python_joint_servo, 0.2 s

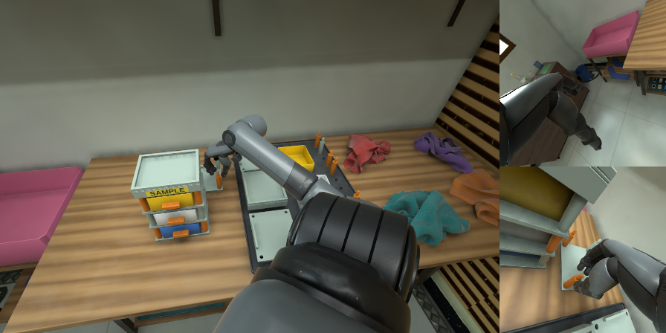R joints -10 44 22 101 59 -66 -19, 479 -541 91, 5 1 -100, 99 13 5, 22, tips 16 27 123, 25 66 125, 6 66 124, -13 42 58. L joints 10 -9 5 144 -8 -115 -9, 427 269 244, 0 0 -100, -100 0 0, 96, tips 17 13 122, 29 -106 123, 6 -107 125, -18 -107 121. Torso joints 653. Base. Head -61 42. Camera 91 -73 654, 36 -65 -67, -87 -49 0
right.servo_j([-0.174, 0.760, 0.380, 1.764, 1.022, -1.149, -0.340])
right.gripper.move(0.022)
right.move_thumb(0.016, 0.027, 0.123)
right.move_index(0.025, 0.066, 0.125)
right.move_middle(0.006, 0.066, 0.124)
right.move_ring(-0.013, 0.042, 0.058)
left.servo_j([0.173, -0.151, 0.080, 2.510, -0.136, -2.010, -0.157])
left.gripper.move(0.096)
left.move_thumb(0.017, 0.013, 0.122)
left.move_index(0.029, -0.106, 0.123)
left.move_middle(0.006, -0.107, 0.125)
left.move_ring(-0.018, -0.107, 0.121)
torso.move(0.653)
base.move(0.000, 0.000, 0.000)
head.move(-1.059, 0.734)

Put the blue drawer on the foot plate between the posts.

right.servo_j([-0.193, 0.787, 0.424, 1.816, 1.060, -1.201, -0.328])
right.gripper.move(0.028)
right.move_thumb(0.017, 0.025, 0.123)
right.move_index(0.026, 0.069, 0.125)
right.move_middle(0.006, 0.069, 0.125)
right.move_ring(-0.013, 0.041, 0.063)
